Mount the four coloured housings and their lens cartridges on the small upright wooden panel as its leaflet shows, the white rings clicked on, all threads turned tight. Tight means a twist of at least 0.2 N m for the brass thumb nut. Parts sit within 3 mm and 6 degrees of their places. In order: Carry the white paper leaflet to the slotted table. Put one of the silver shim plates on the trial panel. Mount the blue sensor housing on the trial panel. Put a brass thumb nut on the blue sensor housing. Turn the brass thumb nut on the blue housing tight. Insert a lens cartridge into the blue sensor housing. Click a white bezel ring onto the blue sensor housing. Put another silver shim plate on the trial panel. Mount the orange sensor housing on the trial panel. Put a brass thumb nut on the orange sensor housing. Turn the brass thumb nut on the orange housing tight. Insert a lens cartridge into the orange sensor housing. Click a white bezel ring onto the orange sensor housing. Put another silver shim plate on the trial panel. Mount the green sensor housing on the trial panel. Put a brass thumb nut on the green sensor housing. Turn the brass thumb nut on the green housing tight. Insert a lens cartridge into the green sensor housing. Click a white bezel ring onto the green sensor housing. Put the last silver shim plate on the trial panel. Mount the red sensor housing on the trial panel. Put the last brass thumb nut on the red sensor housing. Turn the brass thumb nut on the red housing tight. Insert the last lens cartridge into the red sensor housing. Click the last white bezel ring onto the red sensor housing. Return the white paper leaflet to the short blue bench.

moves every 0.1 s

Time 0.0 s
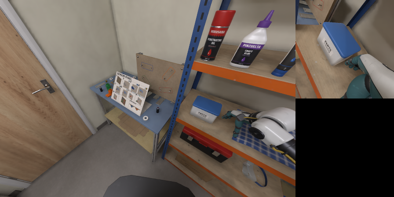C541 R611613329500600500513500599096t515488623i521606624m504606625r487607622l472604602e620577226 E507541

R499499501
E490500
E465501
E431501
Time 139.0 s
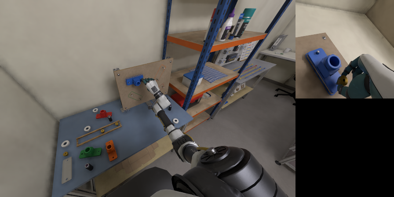C542 R491594411450500587464409480008t515532624i518565625m506545563r490543556l478541551e542619300 E470542

hold
hold
hold
hold
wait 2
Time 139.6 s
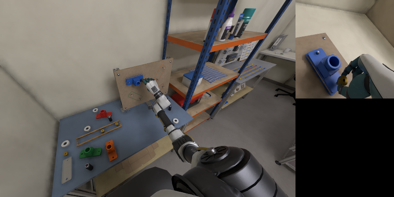C542 R491594411450500587464409480008t515532624i518565625m506545563r490543556l478541551e542619300 E470542

R501497498
hold
Rt503522492
hold
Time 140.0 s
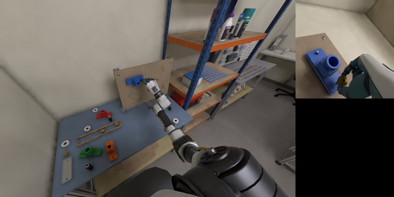C542 R491594411450500587464409480008t516532624i518565625m506545563r490543556l478541551e542619300 E470542

hold
R499498499
R498498501501500500500
R498498502
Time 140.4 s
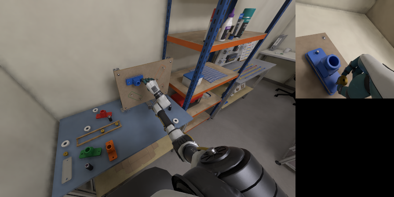C542 R491594412450500587464409479008t516532624i518565625m506545563r490543556l478541551e542619300 E470542

R498498502
R498498501t503523492
R498497501
R498497501
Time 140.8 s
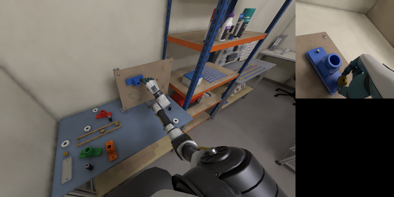C542 R490594413450500587464409479008t517532624i518565625m506545563r490543556l478541551e541618301 E470542

hold
hold
R499498499
hold
hold
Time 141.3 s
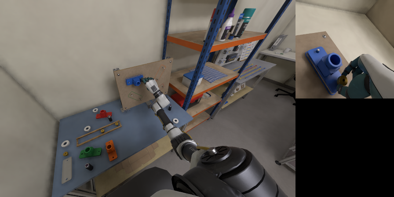C542 R490594413450500587464409479008t517532624i518565625m506545563r490543556l478541551e540618302 E470542

R499498498
hold
R499499499t504523492i501478492
R500498498
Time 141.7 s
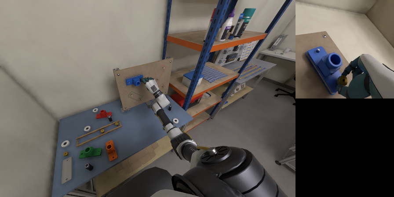C542 R490594413450500587464409479008t517531624i517565625m506545563r490543556l478541551e540618302 E470542

hold
R500498498
Rt501523491i504479492
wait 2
R498498499t499522492i503478492
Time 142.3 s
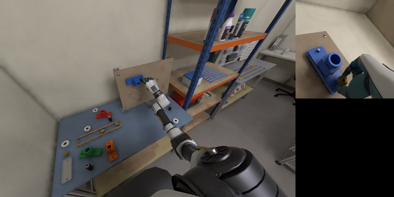C542 R490594413450500587464409479008t519532624i516565625m506545563r490543556l478541551e540618302 E470542

R498498499498500503500
R498498499490500518500
R498498499482500533500
R498498499479500537500
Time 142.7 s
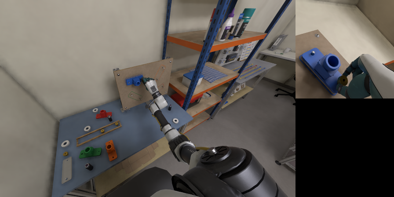C542 R489594414450499587485402491008t518532624i515565625m506545563r490543556l478541551e536620299 E470542

R498498499481501533500
R499498499484501529500
R499498499488500522500
R499498500493500512500
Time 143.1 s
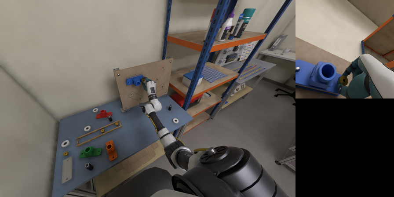C542 R489594414450499587524404513008t517532624i515565625m506545563r490543556l478541551e532622294 E470542

R500498499
R500498497
R501498496
hold
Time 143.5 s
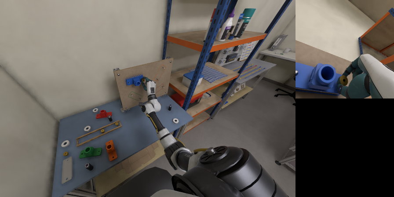C542 R489594413451500587527405515008t517532624i515565625m506545563r490543556l478541551e532623293 E470542

hold
R501497496t500517494i503483494
R501496495t500506499i501494499
Rt500499500i500501500
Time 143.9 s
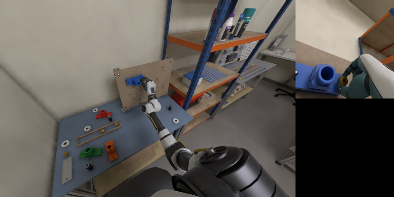C542 R490594413451500587527405515009t517531625i515565625m506545563r490543556l478541551e533623292 E470542

Rt500497500i500503500
Ri500504500
hold
R499498499i500499500
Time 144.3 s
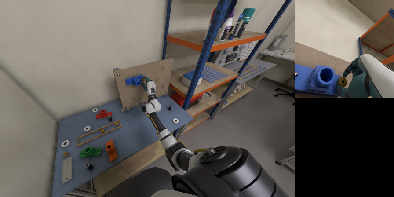C542 R490594412451500587527405515014t516527625i515569625m506545563r490543556l478541551e533623292 E470542

hold
hold
R498498499t501500499
hold
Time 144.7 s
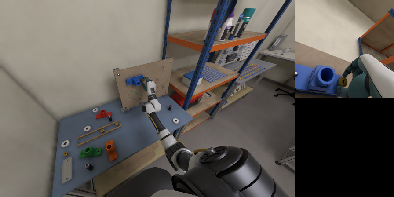C542 R490594412451500587527405515013t517528624i515567625m506545563r490543556l478541551e533623293 E470542

hold
hold
Rt498503501i500497501m500499512r500497510l501498509
hold
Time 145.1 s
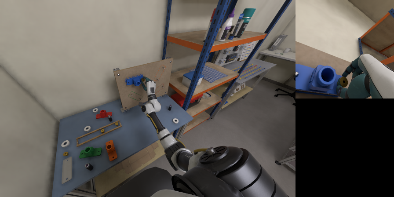C542 R489594413451500587527405515011t516528624i515566626m506543569r490540562l479539556e532623293 E470542

Rt498503500i500495500
Rt499501499i500497499l500500502
Rt500505498i501493498m500500499r500501499l500500499
Rt500507498i501493498m500500497r500500497l500500497
hold
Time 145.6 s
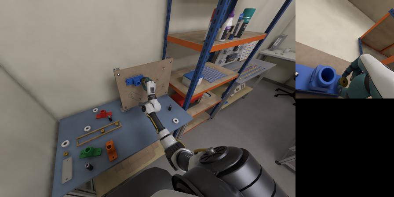C542 R489594413451500587527405515010t516529624i515564625m506544572r490540564l479539558e532623293 E470542

Rm500500497r500500497l500500497
Rm500500497r500500497
Rm500500497l500501498
Rm500500497r500501498l500501498
hold
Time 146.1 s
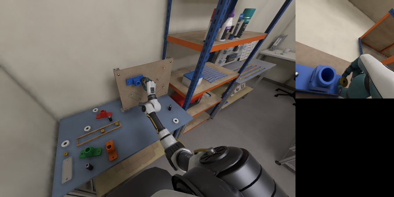C542 R489594413451500587527405515010t516529624i515564625m506544568r490541560l478540554e532623293 E470542

hold
hold
Rm500500499r500501499
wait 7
R501499497
hold
hold
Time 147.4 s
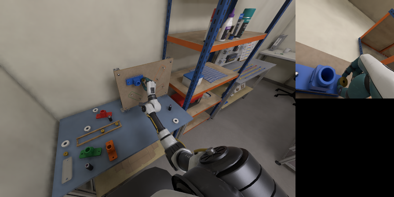C542 R490594412451500587527405515010t516529624i515565626m506544566r490542559l478540554e533623292 E470542

hold
Rt500502499i500498499m500500501r500500501l500500501
Rt500496500i500504500m500500502r500500502l500500502
Rt498495500i501504500m500500503r500500503
Rt493497500i507502500m500500503l500500502
Rt487502500i512498500m500500503r500499502l500499502
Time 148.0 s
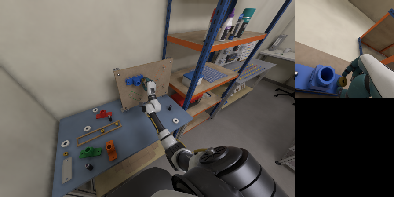C542 R490594412451500587527405515016t513525624i517568626m507544569r490542562l478540556e533623292 E470542

R499497499t486506500i514494500r500499502
Rt490508500i509493500m500500502l501500502
Rt498508500i503493500
Rt504508500i497492499r500500501
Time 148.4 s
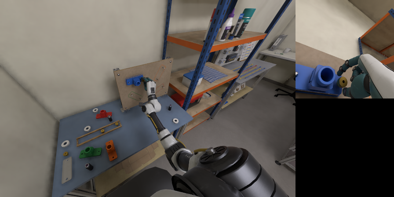C542 R490594412451500587527405515004t499533624i531561626m507544572r490541564l479540558e533623292 E470542

Rt507508499i495492498m500500501
Rt507505500i496495499
Ri496497499r500500501
Rt507504500i496497499l500500501
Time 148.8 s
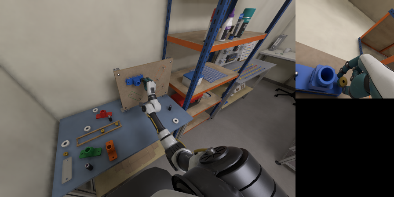C542 R490594412451500587527405515002t502534624i527558626m507544573r490541565l479540559e533623292 E470542

Rt508503499i495498498
Rt510504498i495498498
Rt511504498i494497498m500500501
Rt510505498i494496498
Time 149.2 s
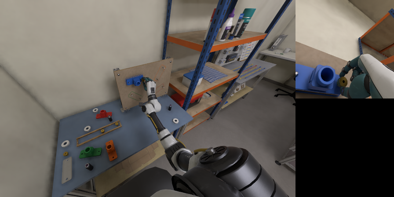C542 R490594412451500587527405515008t508530624i522563625m507544573r490541565l479540559e533623292 E470542

Rt509506498i494495498
Rt507507498
Rt504499500i498502500
Rt502496500i499505500
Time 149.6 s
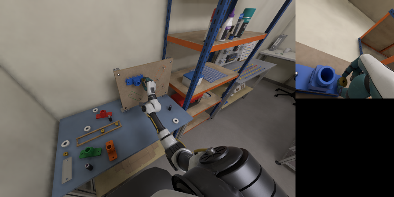C542 R490594412451500587527405515010t514529624i515565625m507544574r490541565l479540559e533623292 E470542

Rt501496500i500505500
Rt496498500i504503500
Rt490501500i510499500
Rt486505500i514495500
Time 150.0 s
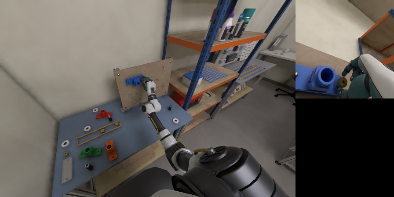C542 R490594412451500587527405515016t511526624i520569625m507544574r490541565l479540559e533623292 E470542

Rt487507500i512493500
Rt494508500i505493500
Rt502508499i499492499
Rt506509499i495492498
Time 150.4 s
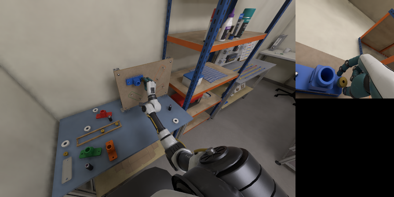C542 R490594412451500587527405515003t500534624i530560625m507544574r490541565l479540559e533623292 E470542

Rt507505500i495494499
hold
Rt507504499i496497499
Rt508504499i496498499
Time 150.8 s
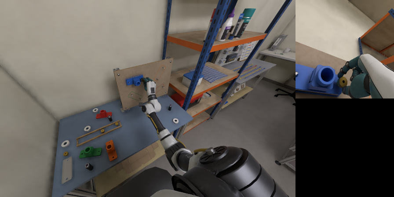C542 R490594412451500587527405515002t502534624i527559626m507544574r490541565l479540559e533623292 E470542

Rt510504499i495498499
Rt510504499i494497499
Rt510505498i494497498
Rt509506498i494496498
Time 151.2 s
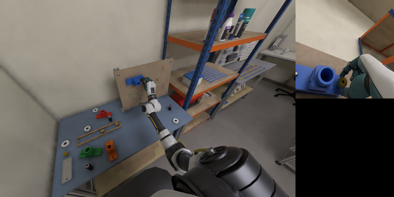C542 R490594412451500587527405515008t509530624i520563626m507544574r490541565l479540559e533623292 E470542

Rt508507498
Rt505500500i497501500
Rt503498500i498503500
Rt502496500i499505500
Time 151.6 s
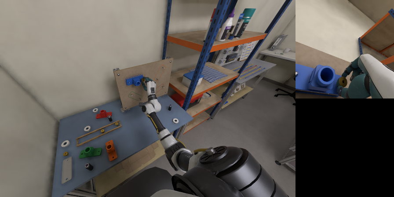C542 R490594412451500587527405515012t515528624i516566626m507544574r490541565l479540559e533623292 E470542

Rt499497500i502504500
Rt492499500i508501500
Rt487503500i513497500
Rt486507500i513494500
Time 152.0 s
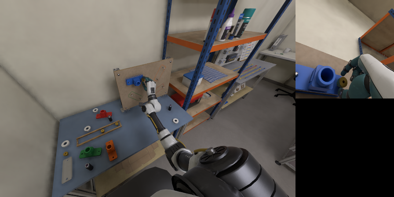C542 R490594412451500587527405515015t508526625i524568626m507544574r490541565l479540559e533623292 E470542

Rt492508500i508493500
Rt499508499i501492499
Rt504508499i496492498
Rt506508499i495492498
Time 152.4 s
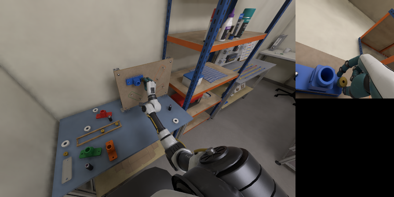C542 R490594412451500587527405515001t501534624i529558625m507544574r490541565l479540559e533623292 E470542

Rt506505500i496496499
Rt507504499
Rt508504499i496497499
Rt509503499i495498499
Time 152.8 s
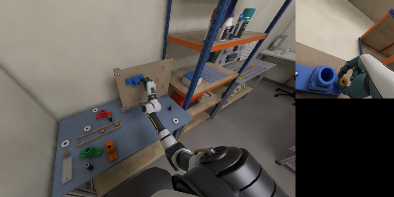C542 R490594412451500587527405515003t503533624i527559625m507544574r490541565l479540559e533623292 E470542

Rt510504499i494498499
Rt510505498i494497498
Rt510506498i494496498
Rt509507498i495495498
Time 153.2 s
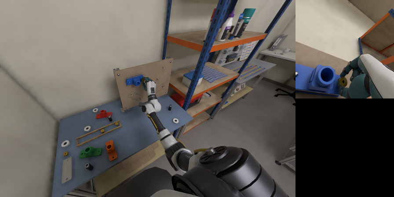C542 R490594412451500587527405515009t510530624i521563626m507544574r490541565l479540559e533623292 E470542

hold
Rt503499500i498502500
Rt502496500i499505500
Rt500496500i500505500
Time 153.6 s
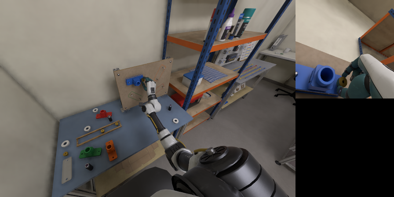C542 R490594412451500587527405515013t515527624i516566625m507544574r490541565l479540559e533623292 E470542

Rt495498500i505503500
Rt489502500i511498500
Rt486506500i514494500
Rt489508500i510493500
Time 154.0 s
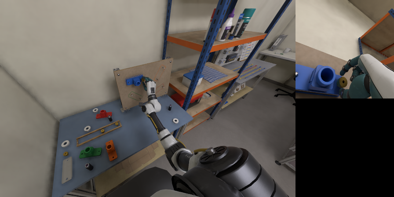C542 R490594412451500587527405515012t505527625i527566626m507544574r490541565l479540559e533623292 E470542

Rt496507500i504493500
Rt503508499i498492499
Rt506508499i495492498
Rt506505500
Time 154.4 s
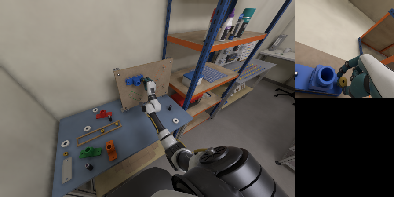C542 R490594412451500587527405515001t502535624i529558625m507544574r490541565l479540559e533623292 E470542

Rt506504500i496496499
Rt507504499i496497499
Rt508504499i495498499
Rt509504498i494498498
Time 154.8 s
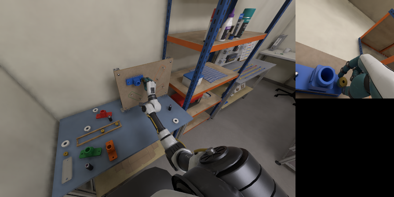C542 R490594412451500587527405515004t504533624i526560626m507544574r490541565l479540559e533623292 E470542

Rt510504498i494497498
Rt510505498i494496498
Rt509506498i495495498
Rt507507499i496494499
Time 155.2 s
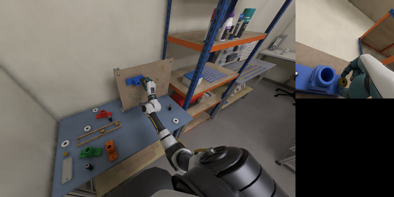C542 R490594412451500587527405515010t512529624i518564625m507544574r490541565l479540559e533623292 E470542

Rt504500500i498501500
Rt502497500i499504500
Rt501496500i499505500
Rt497497500i503503500
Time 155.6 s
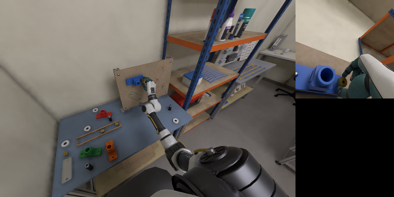C542 R490594412451500587527405515014t515526624i515567626m507544574r490541565l479540559e533623292 E470542

Rt491500500i509500500
Rt486504500i513496500
Rt487507500i513494500
Rt493508500i507493500
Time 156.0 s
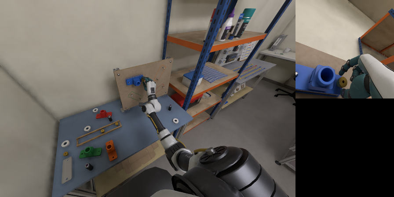C542 R490594412451500587527405515011t502528625i529565626m507544574r490541565l479540559e533623292 E470542

Rt500508499i500492499
Rt505509499i495492498
Rt506508499i495493498
Rt507504500i497496499
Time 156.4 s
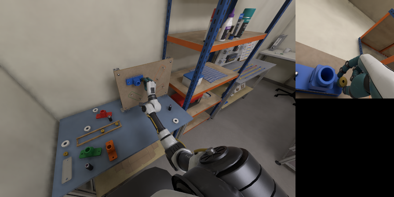C542 R490594412451500587527405515001t501535624i528558625m507544574r490541565l479540559e533623292 E470542

Ri497497499
Rt508503499i496497499
R499498499t509503499i494498499
Rt510503499i494497499
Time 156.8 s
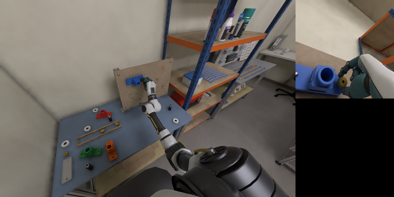C542 R490594412451500587527405515005t504532624i525561626m507544574r490541565l479540559e533623292 E470542

Rt511504498i494497498
Rt510506498i494496498
Rt509507498i495495498
hold
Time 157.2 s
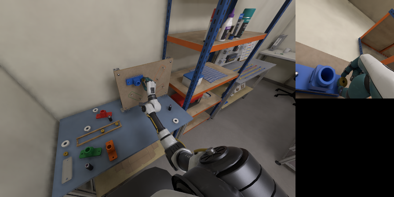C542 R489594412451500587527405515010t513529624i517564626m507544574r490541565l479540559e533623293 E470542

Rt502498500i498502500
Rt501495500i499505500
Rt499496500i501504500
Rt493498500i506502500
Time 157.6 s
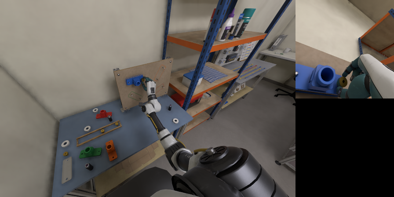C542 R489594412451500587527405515015t515525624i515568626m507544574r490541565l479540559e533623293 E470542

Rt488503500i512498500
Rt486507500i514494500
Rt490508500i509493500
Rt497508499i502493499
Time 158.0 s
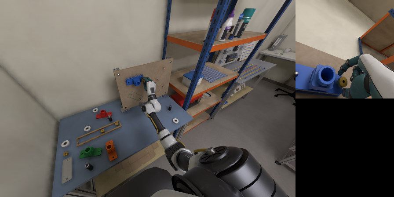C542 R489594412451500587527405515008t500530625i530564626m507544574r490541565l479540559e533623293 E470542

Rt504508499i497492499
Rt506508499i495492498
Rt507504500i497495499
Ri497496499
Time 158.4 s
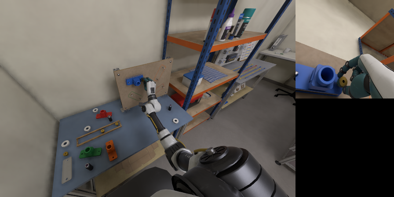C542 R489594412451500587527405515001t502535624i528559625m507544574r490541565l479540559e533623292 E470542

Rt507503500i496497499
Rt509503499i495497498
Rt510503499i494498498
Rt511504498i494497498
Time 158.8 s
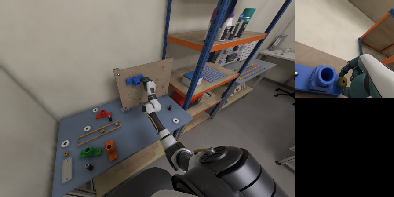C542 R489594412451500587527405515006t506531624i523562625m507544574r490541565l479540559e533623292 E470542

Rt511505499i494496499
Ri494495499
Rt508507498
Rt503499500i497501500
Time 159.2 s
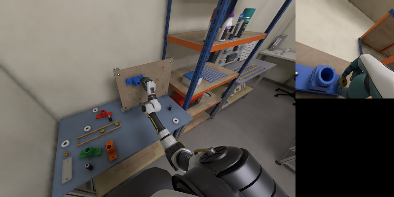C542 R489594412451500587527405515010t514529624i516565626m507544574r490541565l479540559e533623292 E470542

Rt502496500i499504500
Rt501496500
Rt496497500i504503500
Rt490501500i510499500
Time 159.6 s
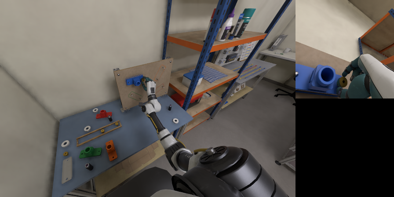C542 R489594412451500587527405515016t513525625i518569626m507544574r490541565l479540559e533623293 E470542

Rt486505500i514495500
Rt487507499i512493499
Rt494508499i505493499
Rt502508499i499493499
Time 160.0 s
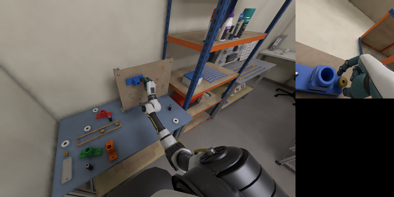C542 R489594412451500587527405515004t499533624i531561625m507544574r490541565l479540559e533623293 E470542

Rt506508500i495492499
Rt507505500
hold
Rt507504500i497497499
